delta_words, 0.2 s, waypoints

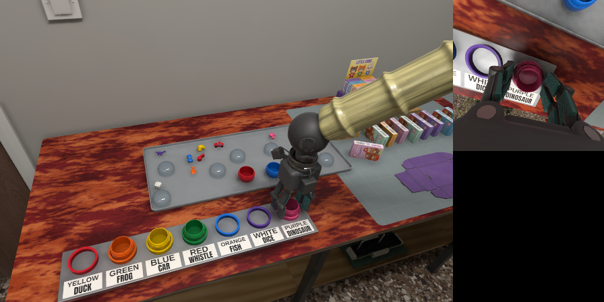R 186 602 485, 1 100 0, 94 -1 35, 61. Camera 647, 2 66 75, 100 -3 0

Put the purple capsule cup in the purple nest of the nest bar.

R right 8 up 26 away 16
